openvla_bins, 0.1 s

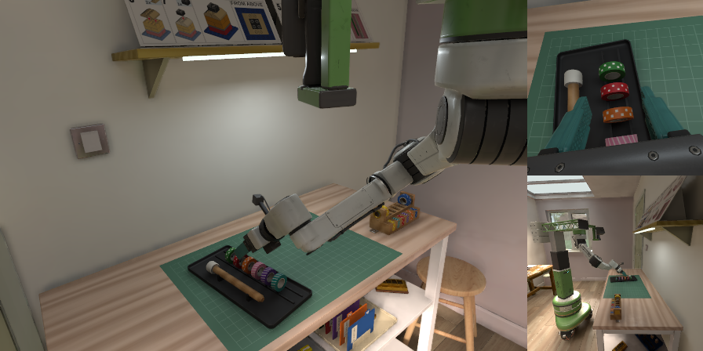R -42 204 924, -47 52 72, 71 -27 65, 63. Base. Camera 582, -5 -94 -33

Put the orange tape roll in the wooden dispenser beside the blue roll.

128 128 128 128 128 128 171 128 128 128
